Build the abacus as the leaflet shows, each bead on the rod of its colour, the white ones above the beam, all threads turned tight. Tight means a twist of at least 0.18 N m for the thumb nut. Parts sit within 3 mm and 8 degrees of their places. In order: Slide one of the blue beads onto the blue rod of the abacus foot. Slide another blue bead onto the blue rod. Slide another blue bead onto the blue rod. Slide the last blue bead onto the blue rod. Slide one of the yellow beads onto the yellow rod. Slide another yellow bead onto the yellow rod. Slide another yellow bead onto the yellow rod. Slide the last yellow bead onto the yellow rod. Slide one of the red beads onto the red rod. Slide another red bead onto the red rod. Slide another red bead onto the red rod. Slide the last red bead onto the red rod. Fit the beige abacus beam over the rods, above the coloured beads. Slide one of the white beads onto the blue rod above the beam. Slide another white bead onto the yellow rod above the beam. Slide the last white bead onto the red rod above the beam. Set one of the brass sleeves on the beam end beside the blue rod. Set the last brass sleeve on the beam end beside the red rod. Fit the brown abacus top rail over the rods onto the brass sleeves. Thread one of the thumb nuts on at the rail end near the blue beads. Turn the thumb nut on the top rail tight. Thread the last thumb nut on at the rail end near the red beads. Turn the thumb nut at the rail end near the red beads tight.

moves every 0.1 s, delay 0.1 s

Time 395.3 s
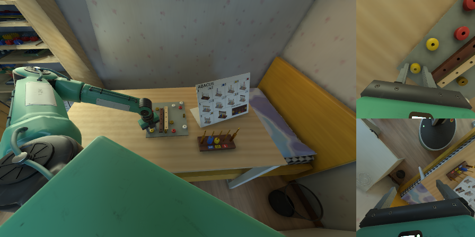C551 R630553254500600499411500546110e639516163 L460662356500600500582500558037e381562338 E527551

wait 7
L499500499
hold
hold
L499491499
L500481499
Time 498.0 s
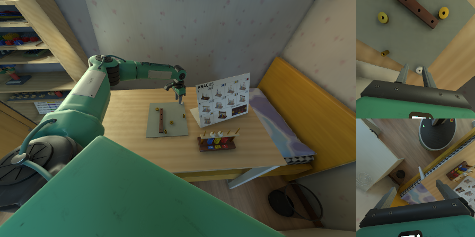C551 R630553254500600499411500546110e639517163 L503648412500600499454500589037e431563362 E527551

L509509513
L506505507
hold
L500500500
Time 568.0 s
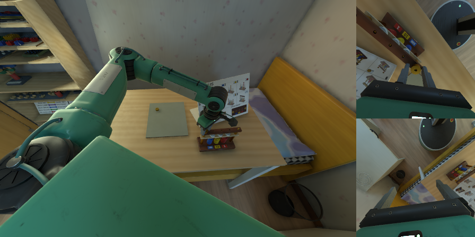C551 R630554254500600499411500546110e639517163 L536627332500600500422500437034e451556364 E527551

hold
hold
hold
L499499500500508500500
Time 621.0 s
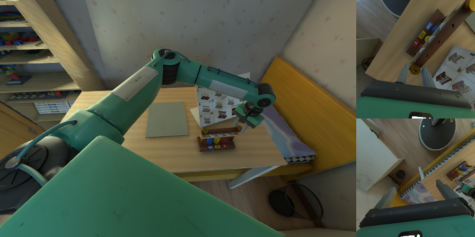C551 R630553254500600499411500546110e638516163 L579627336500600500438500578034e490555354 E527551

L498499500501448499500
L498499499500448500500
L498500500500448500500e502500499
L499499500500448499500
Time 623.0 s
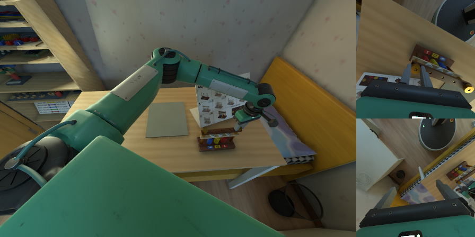C551 R630554254500600499411500546110e638516163 L579627336500600500402500478024e490554354 E527551

L498500499500551501500e502504499
L498500499499551501500
L497500499500551501500e502502499
L497500499500551501500
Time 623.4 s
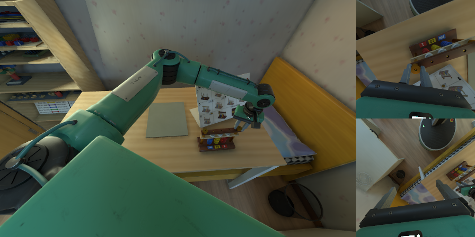C551 R630554254500600499411500546110e639517163 L579628336501600500415500553024e490555354 E527551

L497500499500552501500
L497500499500552501500e502502499
L497500499500551501500
L497500499500551501500
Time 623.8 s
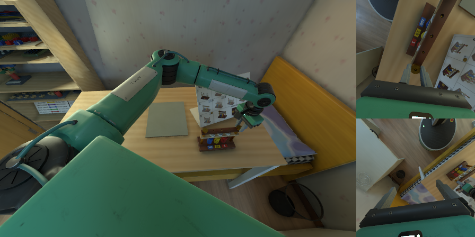C551 R630553254500600499411500546110e638516163 L579627336501600500477500597024e489555354 E527551

L497500500500551501500e502502499
L497500500500551501500
L497500500501551501500
L497500500501551501500e503501500
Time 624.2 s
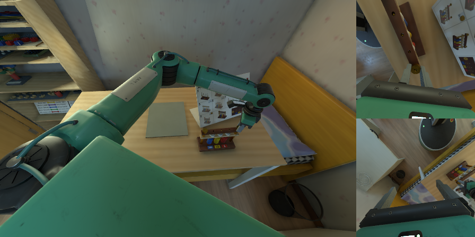C551 R630553254500600499411500546110e638516163 L579627336501600499552500586024e489557354 E527551

L497500500501551501500
L497500500501552501500e503500499
L497500500501545501500
L498500501501533501500
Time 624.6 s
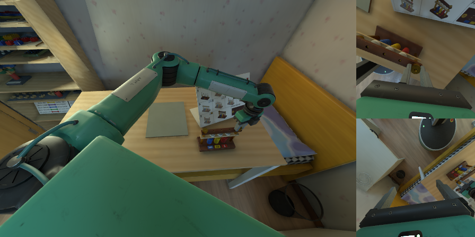C551 R630553254500600499411500546110e638516163 L579627336500600499597500524024e489557354 E527551

L498500501500526501500
L498500501500523500500
L498500500500523500500e502497500
L498500500500523501500
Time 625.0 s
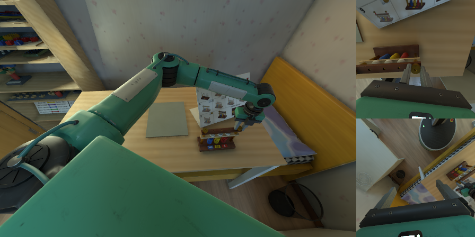C551 R630553254500600499411500546110e638516163 L579627336500600500598500481024e489558354 E527551

L498500500500523501500
L498500500500523500500
L498500500500517500500
L498500500500508500500
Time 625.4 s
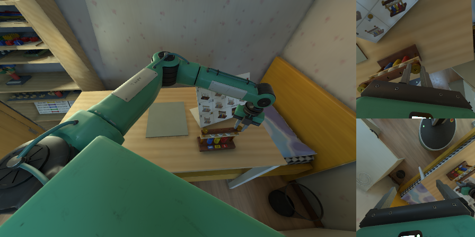C551 R630553254500600499411500546110e638516163 L579627336500600500585500448024e489557354 E527551

hold
hold
L498500500501505500500
L498500500501509500500
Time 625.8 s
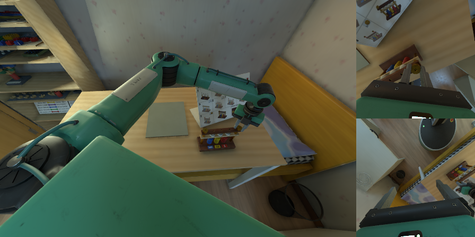C551 R630553254500600499411500546110e638516163 L579627336500600499582500443024e489557354 E527551

hold
hold
hold
L498500500500501500520
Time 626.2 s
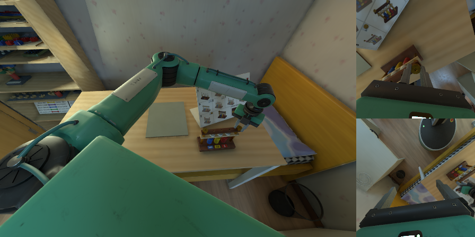C551 R630553254500600499411500546110e638516163 L579627336500600500578500437024e489557354 E527551

hold
L499499500
hold
L499494499
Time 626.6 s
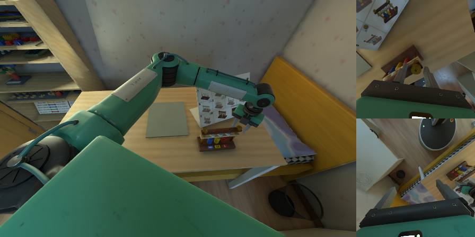C551 R630553254500600499411500546110e638516163 L579627336500600500577500436044e489557354 E527551

L499487499
L495475498500500500540
L489463496500500500540e494478502
L479459493500500500540
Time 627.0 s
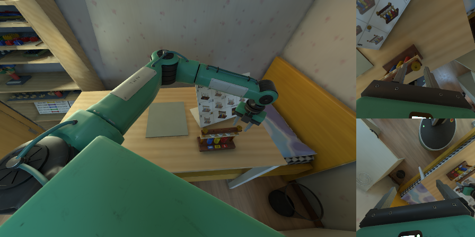C551 R630553254500600499411500546110e638516163 L578622335500600500577500436056e488555355 E527551

L466465488500500500532
L457472485
L453477483
L455480484e468488507
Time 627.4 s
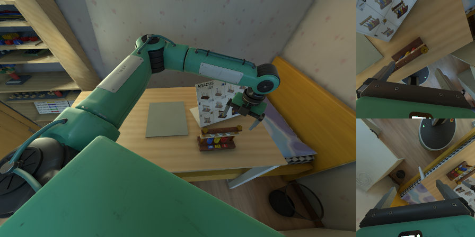C551 R630552254500600499411500546110e638516163 L566606331501600500577500436110e477544358 E527551

L460483485e471488505
L469487488
L479493492
L489496496
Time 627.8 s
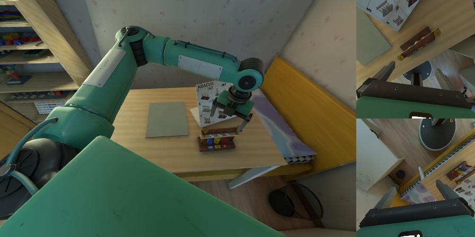C551 R630553254500600499411500546110e639516163 L549599325501600500577500436110e464540361 E527551

L495498498
hold
hold
hold
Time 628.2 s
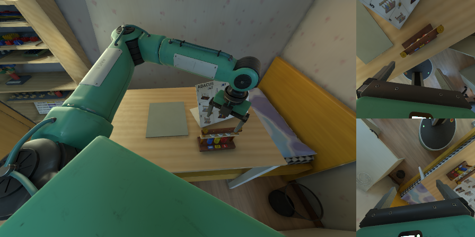C551 R630553254500600499411500546110e639516163 L546598324500600500577500436110e462540361 E527551

hold
hold
hold
hold
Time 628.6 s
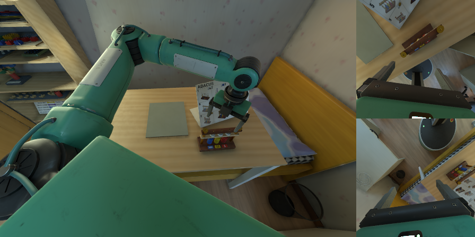C551 R630553254500600499411500546110e639516163 L546598324500600500577500436110e462540361 E527551

hold
hold
hold
hold
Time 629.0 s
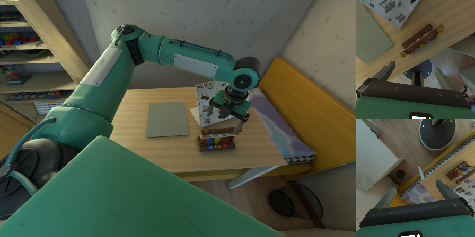C551 R630553254500600499411500546110e639516163 L546598324500600500577500436110e462540361 E527551

done
